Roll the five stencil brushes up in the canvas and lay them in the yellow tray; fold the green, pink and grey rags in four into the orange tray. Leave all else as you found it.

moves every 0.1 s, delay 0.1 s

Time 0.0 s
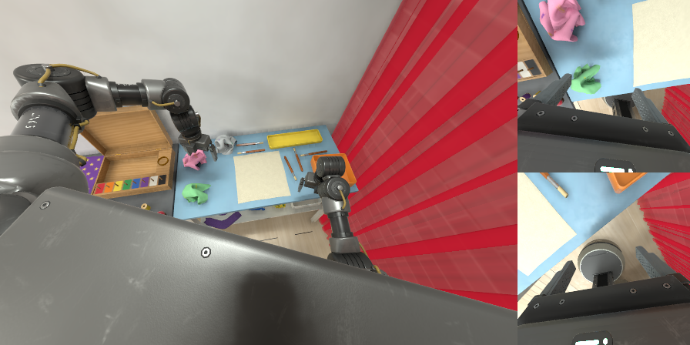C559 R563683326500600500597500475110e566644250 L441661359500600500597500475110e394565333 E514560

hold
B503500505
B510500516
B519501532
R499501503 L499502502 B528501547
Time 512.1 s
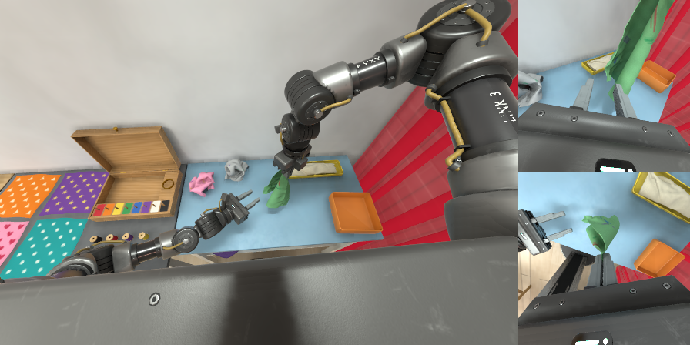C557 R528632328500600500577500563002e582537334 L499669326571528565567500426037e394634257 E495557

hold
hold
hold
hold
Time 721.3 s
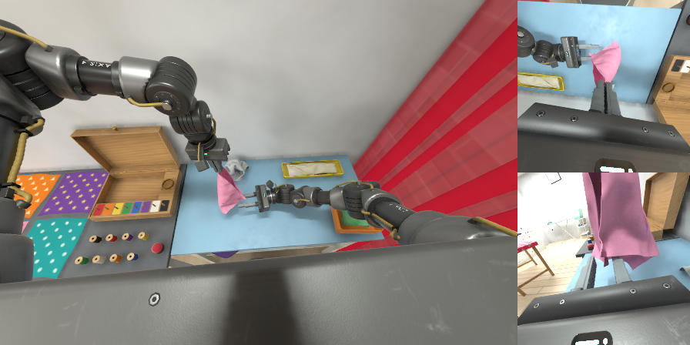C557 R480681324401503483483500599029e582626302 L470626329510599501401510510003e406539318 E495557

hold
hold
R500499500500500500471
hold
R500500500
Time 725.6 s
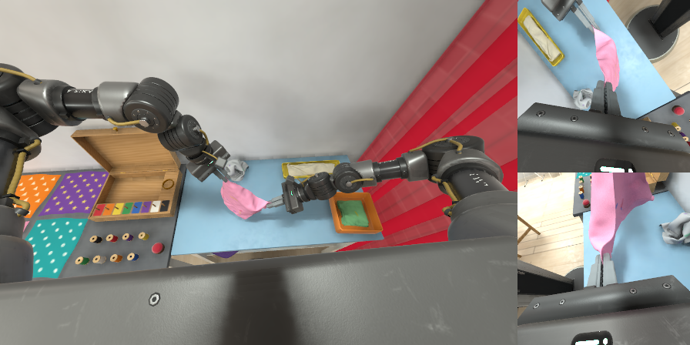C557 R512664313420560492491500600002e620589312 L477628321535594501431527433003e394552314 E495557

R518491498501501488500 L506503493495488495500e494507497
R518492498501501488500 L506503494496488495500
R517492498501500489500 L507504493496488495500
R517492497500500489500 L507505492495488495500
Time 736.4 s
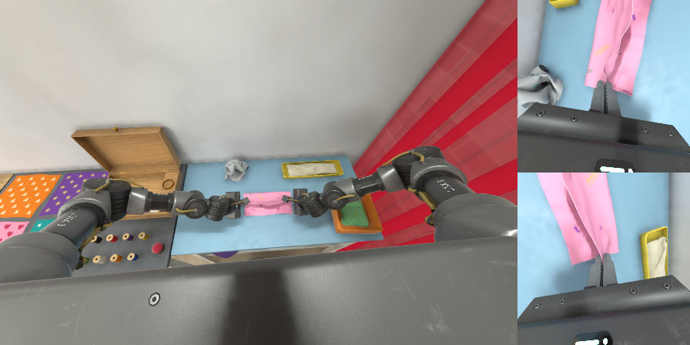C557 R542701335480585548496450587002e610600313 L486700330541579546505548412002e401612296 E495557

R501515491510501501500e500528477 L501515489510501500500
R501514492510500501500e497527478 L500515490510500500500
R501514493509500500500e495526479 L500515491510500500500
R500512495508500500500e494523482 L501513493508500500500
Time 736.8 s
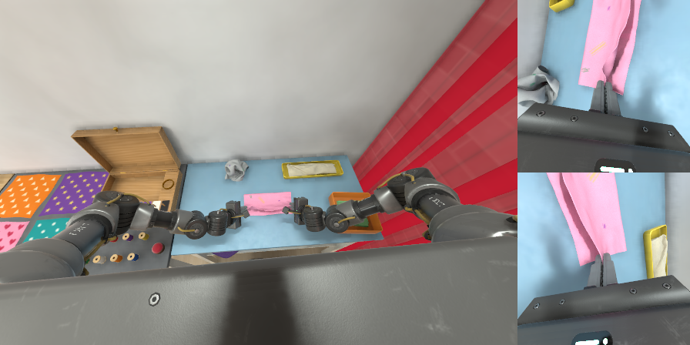C557 R543707331480578559497439579002e611612303 L487707326541572556504560420002e403620289 E495557

R499509496506500501500e494518485 L501510495506500500500
R499505498504500501500e497512489 L500506497504500501500
R500503499e499508492 L499503499503500500500
R500501500501500500500e500504495 L500502499
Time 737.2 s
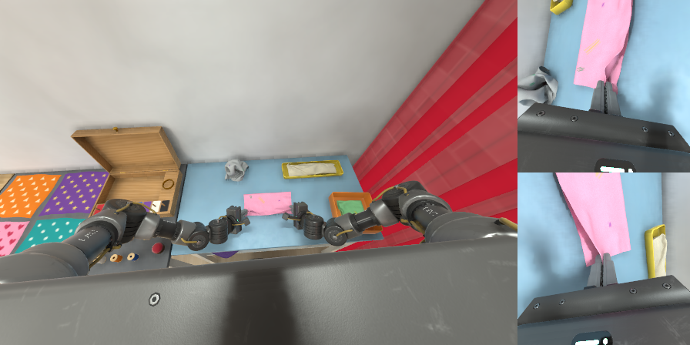C557 R543711330479573565497434575002e609619297 L487710324541568561503566425002e406625285 E495557

R500500500
hold
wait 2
R500500500500500500522 L500499500500500500522
hold
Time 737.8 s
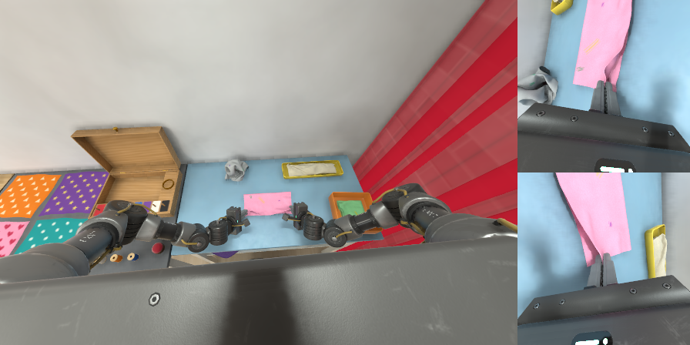C557 R543711330479573565497433574002e609620296 L487711324541567562503567426002e406626285 E495557

R500499500
hold
hold
hold
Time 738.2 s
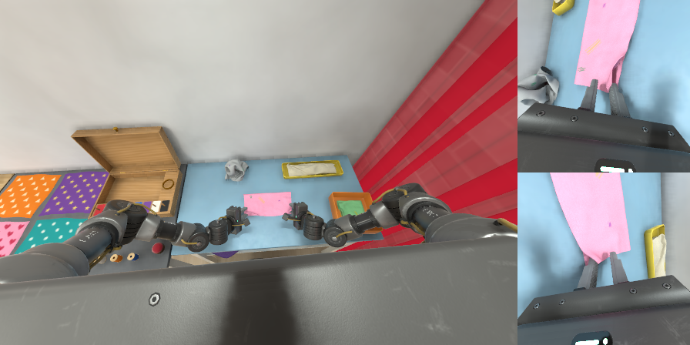C557 R543711330479573565497433574023e609620296 L487710324541566562504567426024e406625285 E495557

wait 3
R500499499 L499500499
R500497499 L499499498
R500496500 L499498499
R500495500 L499496499
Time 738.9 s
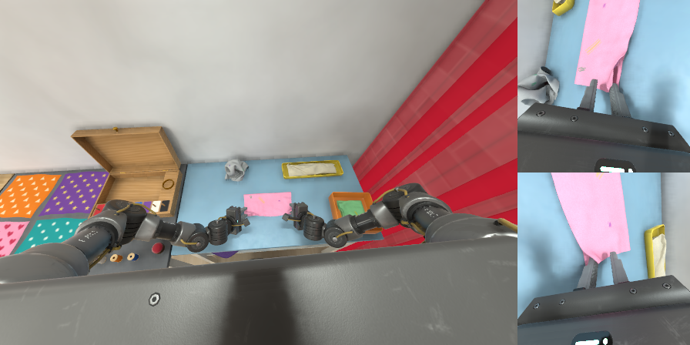C557 R543710329479573565497433574024e610620296 L487710324541567562503567426024e406625285 E495557

R501494498 L499495498
R501492496 L498494497
R502490494e507499495 L497491496
R502488493e510501490 L495489494
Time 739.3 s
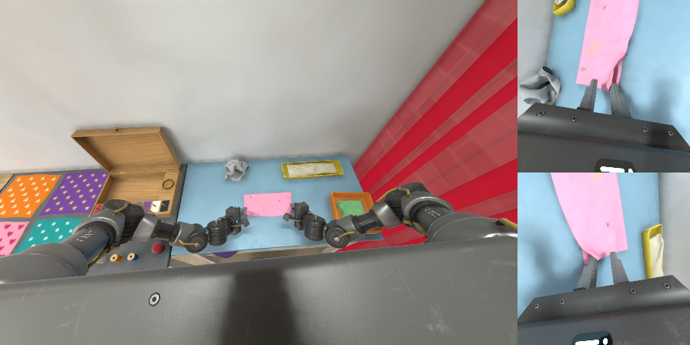C557 R543708328479573565497433574024e611619296 L486708323541567562503567426024e404624285 E495557

R503487491e510500491 L495488492
R503488491499501500500 L494488492499500500500e485499492
R503490494497504502500 L491489494498500499500
R502492497495506504503 L487491495497501498500
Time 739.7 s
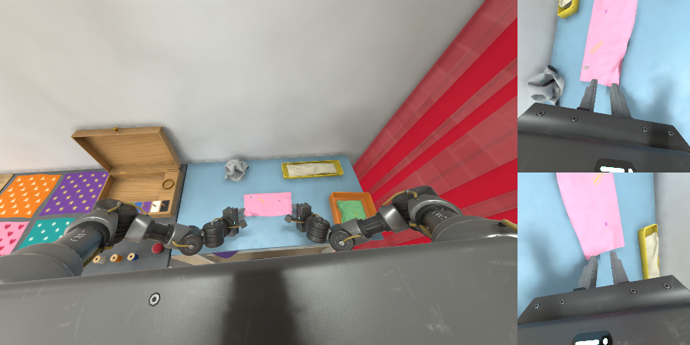C557 R544703325480574565498434575024e615619293 L484703320541567562503566425024e400623284 E495557

R501495499493508505500 L484492498495502496500
R501497501491510506504 L482493501493502495500
R501498502490512507500 L481495502492502494500
R501498501490512507500 L481495502492502494503
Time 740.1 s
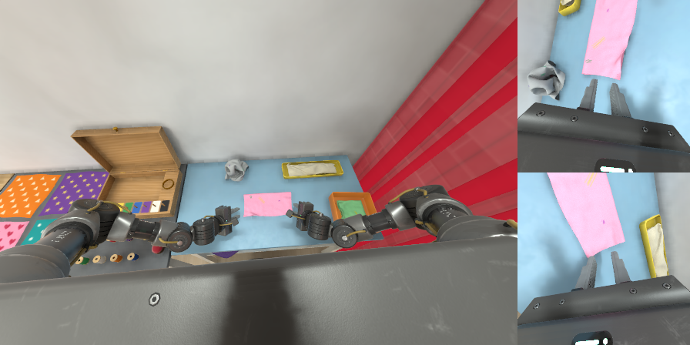C557 R545700324482578559511442580028e619616293 L478699319545569556505561421024e390618283 E495557

R501498500490511506500 L480495502492502495500
R501498501489511506500 L480494502492502495500
R501498501489511507500 L480494502492502494500
R501498501490511507504 L480494502492502494500e484479503
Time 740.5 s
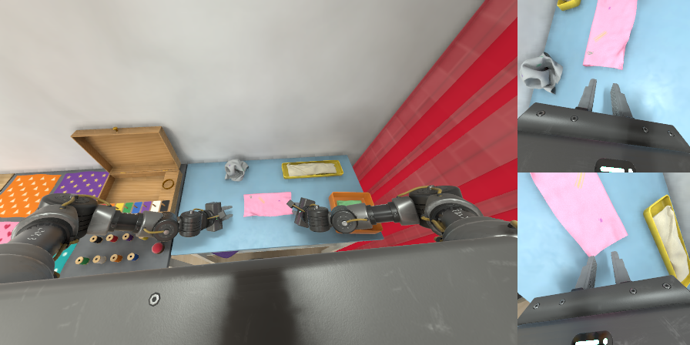C557 R546699325483585550530456584028e622614292 L469697320552571547507551414027e382609283 E495557

R501498501490511507500 L480494502492502495500
R501498501489512506505 L480494502491503495500
R501498500489512506500 L480494502491503494500
R500497500490511506500 L479494502492502494503
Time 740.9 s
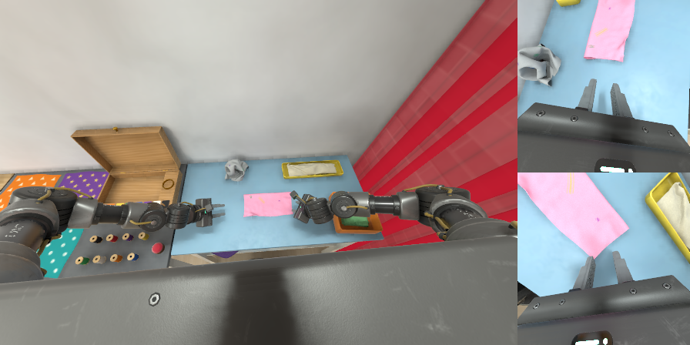C557 R546698326482590540548472583033e623613292 L461695321560572536508540409027e375601284 E495557

R500498501490511506500e498496507 L480494502492502494500
R500498502490512506503 L480493502492502495500
R500499503491513505500 L481494502493502495500
R499501504493514504500 L485495501494502495500
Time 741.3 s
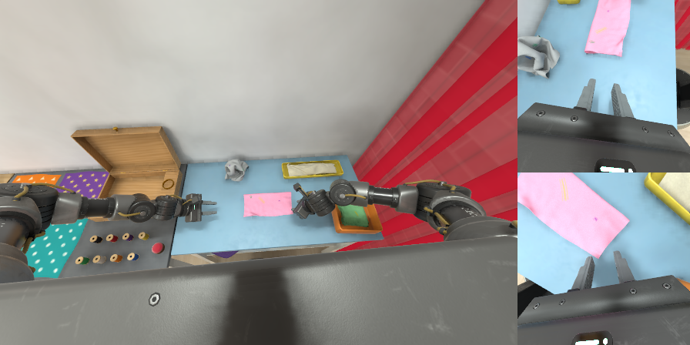C557 R546697326480593530564489576036e622612294 L452692322567570526509528404030e370595283 E495557

R498503505494515502500 L489496501495501497500
R499504505494515501500 L494497501
R499503507495515501500
R499504506495515500503
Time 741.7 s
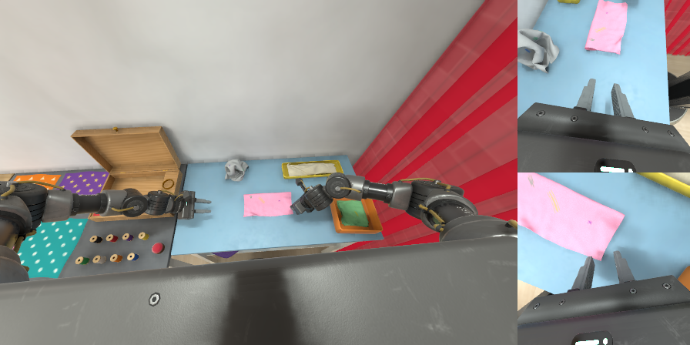C557 R546698328482595525579498562036e619613296 L448690322570568521508521403030e368593282 E495557

R499504506495516500500
R499504506495516500504
R499504506495515500500e488502508
R498504505495515501500
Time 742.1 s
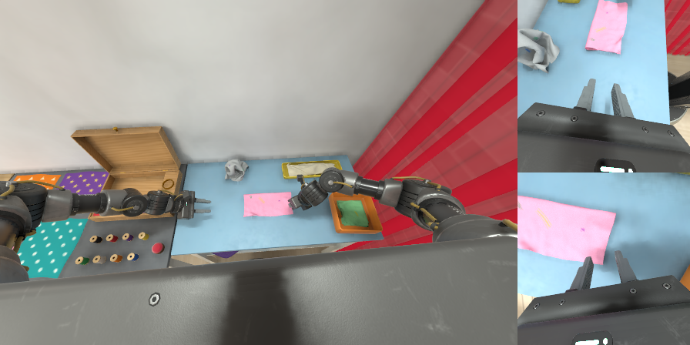C557 R545700331487597522591503542040e614615298 L447690322570568520508521403030e368593282 E495557

R498504506495516501500
R498504505495516500500 L500500500
R499503505495515500500
R499503505496513501503
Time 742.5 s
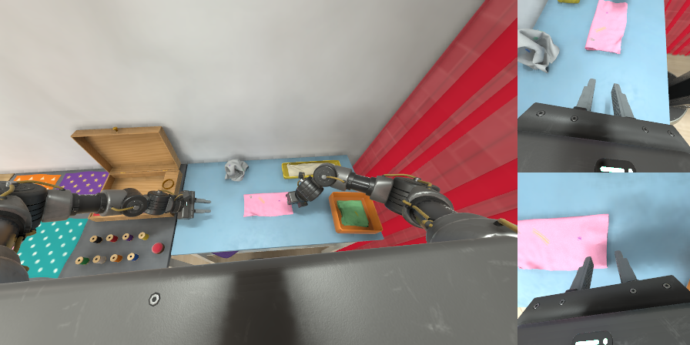C557 R545702333491598517598506520040e608617300 L448690322570568520508521403030e368593282 E495557

R499502504497509500500
R499501502498505500500
hold
hold
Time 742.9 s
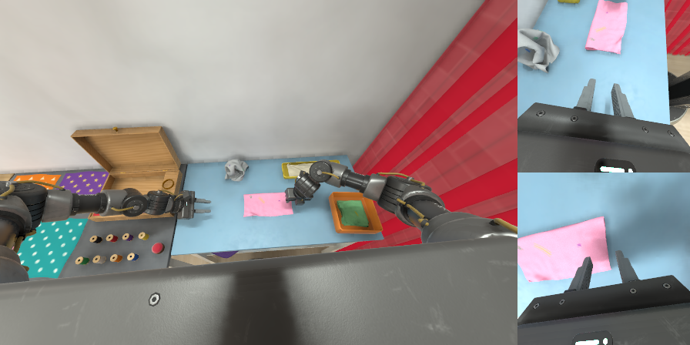C557 R544702335492599514600507506043e605618301 L447690322570568520508521403030e368593282 E495557

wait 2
R500501500
R500503500
R499506501499500500500
R498509502498501500500
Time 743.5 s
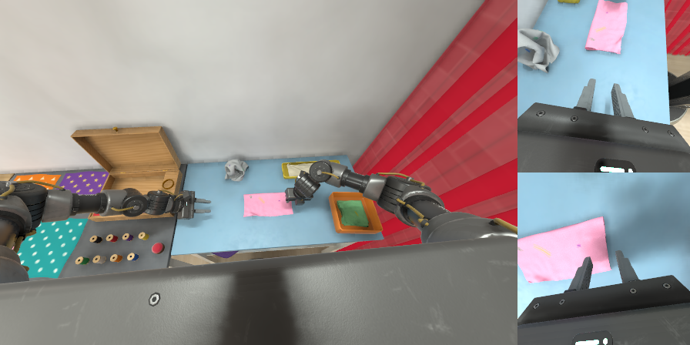C557 R544703335492599514600507505043e605618301 L448690322570568520508521403030e368593282 E495557

R497511503
R497512502498501500500
R498513501
R499512501
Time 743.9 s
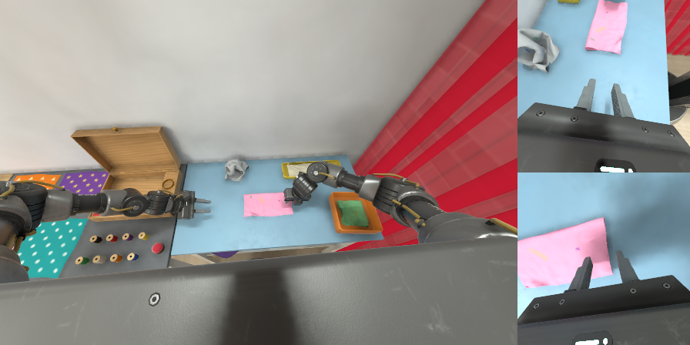C557 R543707336492599511600507504043e602619302 L448690322570568520508521403030e368593282 E495557

R499512500
R500511500
R500508500
R500504501
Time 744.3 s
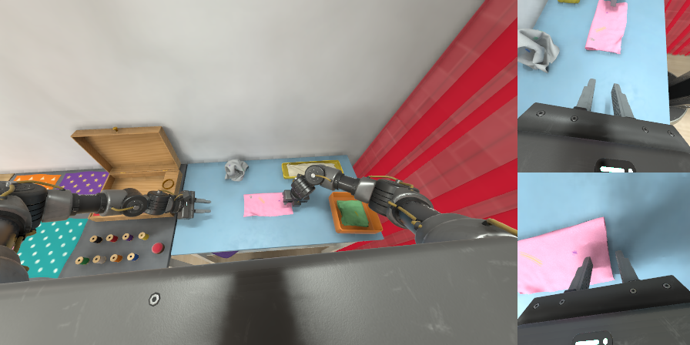C557 R543713336492599510600507504043e600621301 L447690322570568520508521403030e368593282 E495557

hold
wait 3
R500501500
R500502500
R500503500
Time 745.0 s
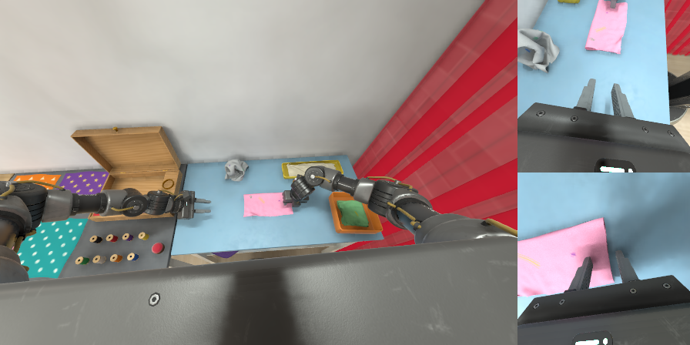C557 R543714336492599510600507504043e599622301 L447690322570568520508521403030e368593282 E495557

R499503500500500500493
R497502500
R496502500500500501487
R494501500
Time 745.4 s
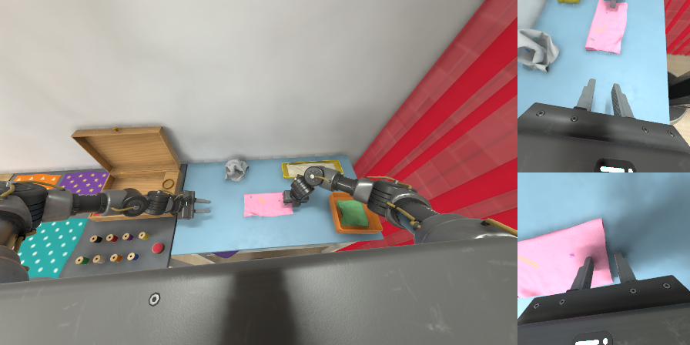C557 R543714336493599511600506504037e599622301 L447690322570568521508521403030e368593283 E495557

R495501500500500501493
R493501499
R495501499500500500490
R495501500500500501490
